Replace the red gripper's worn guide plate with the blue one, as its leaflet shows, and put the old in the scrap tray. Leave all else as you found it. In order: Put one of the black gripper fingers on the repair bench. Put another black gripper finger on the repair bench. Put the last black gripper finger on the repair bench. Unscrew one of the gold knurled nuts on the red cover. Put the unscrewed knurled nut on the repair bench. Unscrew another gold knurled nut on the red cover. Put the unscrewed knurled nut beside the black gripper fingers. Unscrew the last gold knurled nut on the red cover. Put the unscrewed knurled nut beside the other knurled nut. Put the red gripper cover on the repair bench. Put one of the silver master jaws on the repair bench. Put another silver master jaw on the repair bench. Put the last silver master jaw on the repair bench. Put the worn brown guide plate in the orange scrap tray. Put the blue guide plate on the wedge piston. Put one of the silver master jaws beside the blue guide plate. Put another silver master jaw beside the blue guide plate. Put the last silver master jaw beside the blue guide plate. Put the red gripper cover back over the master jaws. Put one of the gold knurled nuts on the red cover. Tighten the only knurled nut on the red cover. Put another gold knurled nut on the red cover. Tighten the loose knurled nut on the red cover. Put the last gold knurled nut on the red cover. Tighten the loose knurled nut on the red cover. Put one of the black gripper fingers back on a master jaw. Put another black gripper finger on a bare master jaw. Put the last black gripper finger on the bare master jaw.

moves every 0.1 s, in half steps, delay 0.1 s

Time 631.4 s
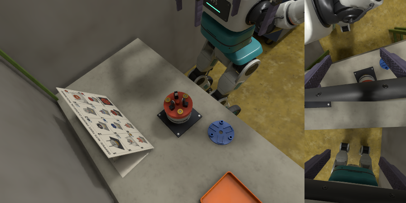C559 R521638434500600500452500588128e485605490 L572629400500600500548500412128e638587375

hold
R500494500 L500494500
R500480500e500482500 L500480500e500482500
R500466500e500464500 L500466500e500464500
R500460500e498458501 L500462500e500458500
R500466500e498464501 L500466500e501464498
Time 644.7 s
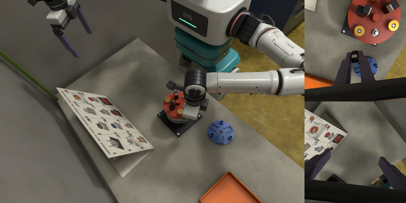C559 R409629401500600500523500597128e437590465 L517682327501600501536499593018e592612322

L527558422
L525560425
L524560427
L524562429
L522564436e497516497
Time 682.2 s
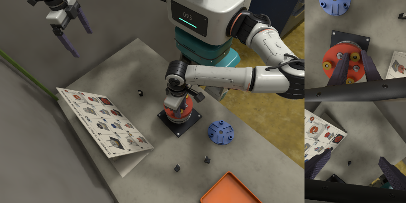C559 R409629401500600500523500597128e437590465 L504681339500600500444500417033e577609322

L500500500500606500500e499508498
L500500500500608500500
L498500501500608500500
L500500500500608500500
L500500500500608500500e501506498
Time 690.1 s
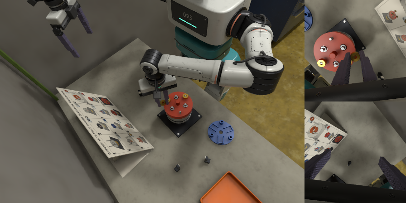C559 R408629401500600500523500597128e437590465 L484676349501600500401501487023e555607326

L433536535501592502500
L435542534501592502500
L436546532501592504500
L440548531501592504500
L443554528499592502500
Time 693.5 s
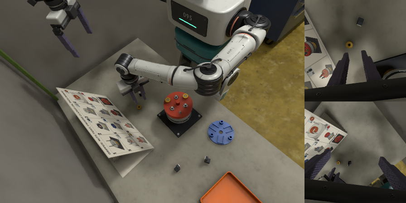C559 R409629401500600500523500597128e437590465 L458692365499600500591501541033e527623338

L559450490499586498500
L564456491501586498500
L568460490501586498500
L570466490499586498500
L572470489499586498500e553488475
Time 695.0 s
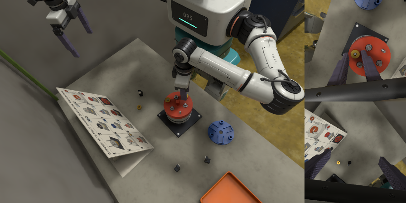C559 R409629401500600500523500597128e437591465 L511678358499600500471499404033e573624318

L500518500499502498467
hold
hold
hold
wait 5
L500500500500454500500
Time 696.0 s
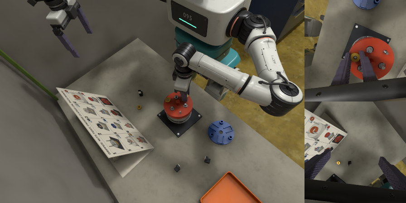C559 R409629401500600500523500597128e437591465 L511682358500600500466500406023e574626318

L500500500500408500500
L500500500500392500500e504488501
L500500500500392500500
L500500500498392501500
L500500500498392501500
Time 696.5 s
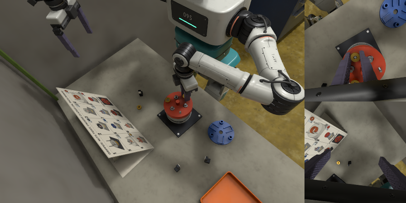C559 R409629401500600500523500597128e437590465 L511682358500600500541500409023e574624318

L500500500500392500500e504488501
L500500500500392500500
L500500500500392500500
L500500500500392500500e502490501
L502500499500392500500
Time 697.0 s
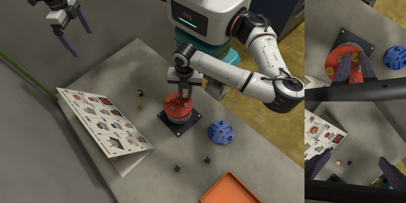C559 R409629401500600500523500597128e437590465 L511682358500600500599500489023e575622319

L502500499500390500500
L502500499500392500500e503484503
L502500499500392500500
L502500499500392500500
L502500499500392500500
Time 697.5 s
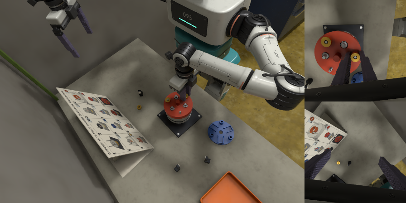C559 R408629402500600500523500597128e437590465 L511682358500600500560500580023e575619319

L502500499500392500500e503486503
L502500499500392500500
L502500499500392500500
L502500499500392500500
L502500501500392500500e501486504
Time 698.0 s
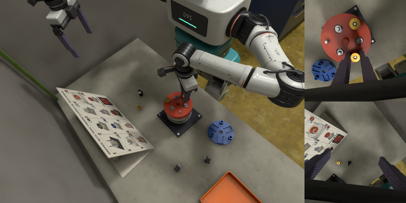C559 R408629401500600500523500597128e437590465 L511682358500600500471500596023e576616320

L502500501500392500500
L502500501500392500500
L502500501500392500500e501486504
L502500501500392500500
L502500501500392500500
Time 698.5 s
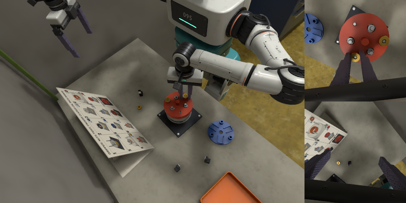C559 R409629401500600500523500597128e437590465 L511682358500600500401500513023e576613321

L501500502500392500500e501484504
L501500502500400500514
L501500502500438500510
hold
L501500502500498500500
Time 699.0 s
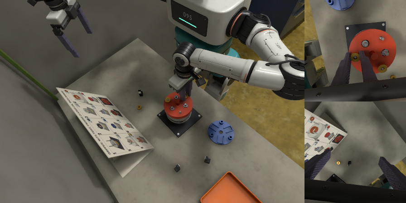C559 R409629401500600500523500597128e437590465 L511682358500600500428500431023e577609321

hold
hold
hold
L499500498500500500500
L499500498500508500500
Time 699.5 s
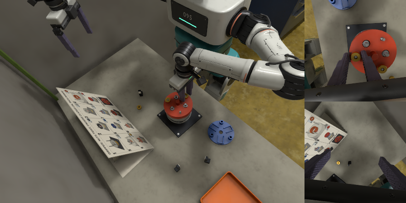C559 R409629402500600500523500597128e437590465 L511682358500600500428500430033e577609322

L500500500500546500500
L500498500500588500500
L500500500500604500500e499510498
L500500500500608500500
L500500500500608500500
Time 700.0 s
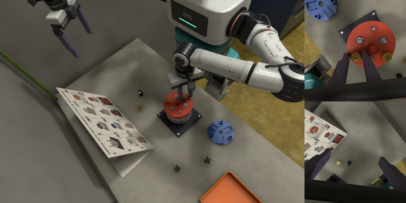C559 R409629401500600500523500597128e437590465 L511682358500600500402500478033e577611321

L499500498500608500500
L500500500500608500500e499506498
L500500500502608499500
L500500500500608500500
L500500500500608500500
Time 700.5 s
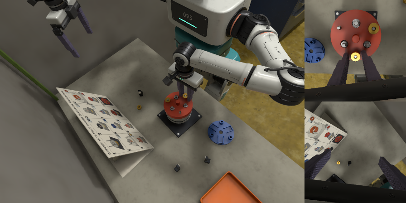C559 R409629401500600500523500597128e437590465 L511682358500600500432500573033e576615320

L500500500500608500500
L498500501500608500500e499506498
L500500500500608500500
L500500500500608500500
L500500500500608500500
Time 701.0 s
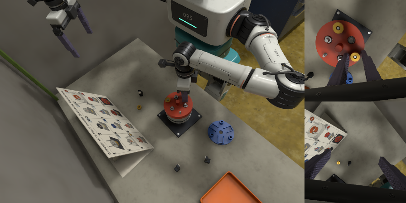C559 R409629401500600500523500597128e437591465 L511682358500600500529500596033e575618319

L500502500502608499500e499508498
L500500500500608500500
L500500500500608500500
L500500500500608500500
L500500500500608500500e498504501
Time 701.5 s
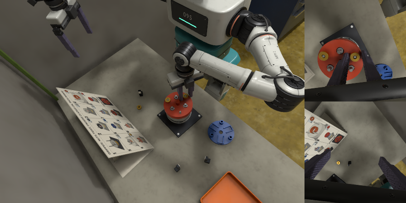C559 R409629401500600500523500597128e437590465 L511682358500600500597500523033e575621319

L500500500500608500500
L500500500500608500500
L500500500500608500500
L500500500500608500500e498508499
L500500500500608500500
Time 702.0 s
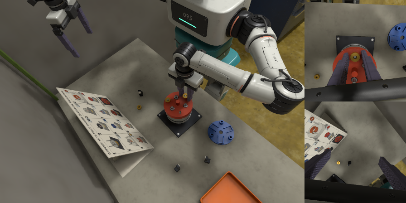C559 R409629401500600500523500597128e437591465 L511682358500600500576500435033e575624318

L500500500500608500500
L500500500500608500500e496504501
L500502500498600501500
L500500500498562501500
hold
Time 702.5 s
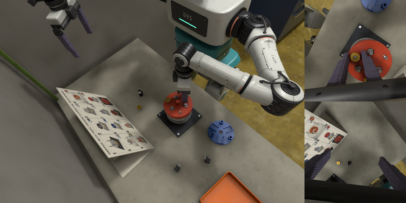C559 R408629401500600500523500597128e437591464 L511682358500600500475500403033e574626318

L500500500500502500500
L500500500500500500467
hold
hold
hold
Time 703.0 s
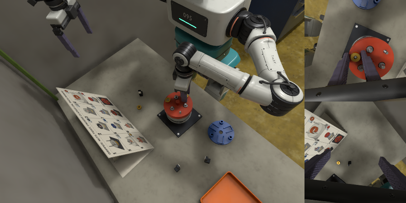C559 R409629401500600500523500597128e437591464 L511682358500600500466500406032e574626318

hold
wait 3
L500500500500454500500
L500500500500406500500
L500500500500392500500e501486502
L500500500500392500500
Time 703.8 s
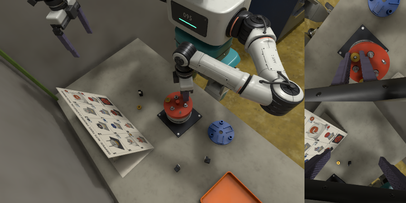C559 R409629401500600500523500597128e437591464 L511682358500600500511500401023e574626318

L500500500500392500500
L500500500500392500500
L500500500500392500500e504488501
L500500500500392500500
L500500500500392500500
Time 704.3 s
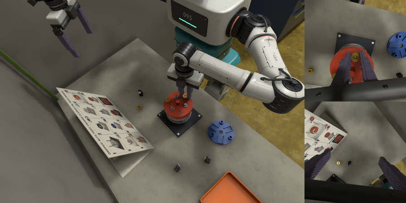C559 R409629402500600500523500597128e437590465 L511682358500600500591500459023e574623319

L500500500500392500500
L502500499500392500500e505484503
L502500499500392500500
L502500499500392500500
L502500499500392500500
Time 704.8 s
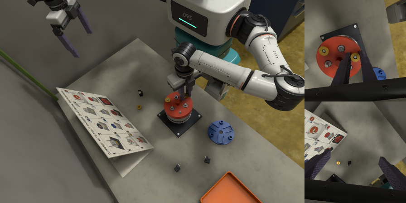C559 R408629402500600500523500597128e437591465 L511682358500600500587500549023e575620319

L502500499500392500500
L502500499500392500500e503486503
L502500499500392500500
L502500499500392500500
L502500499500392500500
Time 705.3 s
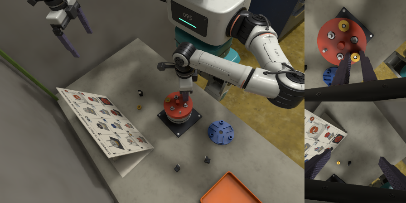C559 R408629401500600500523500597128e437590465 L511682358500600500491500600023e576617320

L502500499500392500500e501484504
L502500501499392498500
L502500501499392498500
L502500501500392500500
L502500501500392500500e502484506
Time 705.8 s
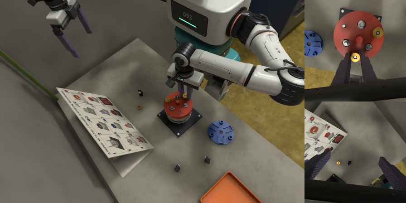C559 R408629401500600500523500597128e437590465 L511682358500600500410500543023e576614320

L502500501499392498500
L502500501500392500500
L501500502500392500500
L501500502500400500515e499484504
L501500502500438500510
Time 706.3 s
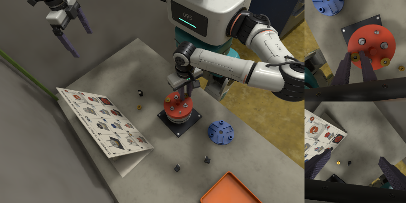C559 R409629401500600500523500597128e437590465 L511681358500600500417499444023e577611321

L501500502502478499500
hold
hold
hold
L499500498498508501500
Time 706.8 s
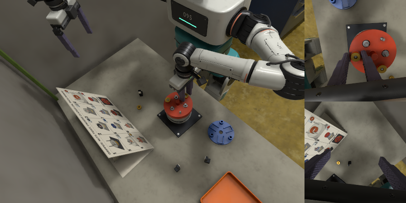C559 R409629401500600500523500597128e437590465 L511681358500600501429500430033e577609322

L499500498500546500500
L500500500500588500500
L500500500500606500500
L500500500500608500500e498508499
L500500500500608500500
